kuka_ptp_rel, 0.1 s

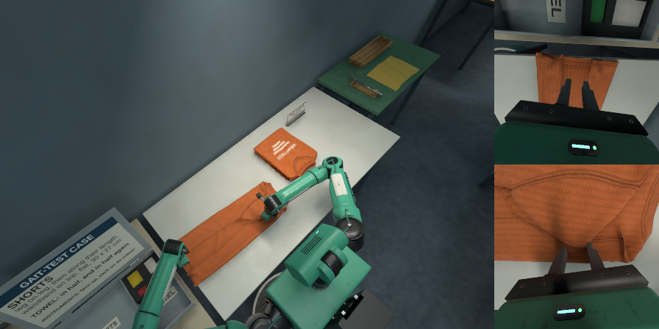R joints 71 47 -90 127 -118 86 71, 456 -169 844, 15 -1 -99, 18 -98 4, 40. L joints 102 60 -109 113 -93 77 136, 551 316 944, 10 1 -99, 99 -11 10, 22. Torso joints 616. Base. Camera 49 278 2240, 44 -35 -82, -67 -74 -4

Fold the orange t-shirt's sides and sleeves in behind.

R: PTP_REL {A1 0.83, A2 1.04, A3 0.39, A4 0.44, A5 1.76, A6 -0.20, A7 -3.83}
R: GRIP(14.2)
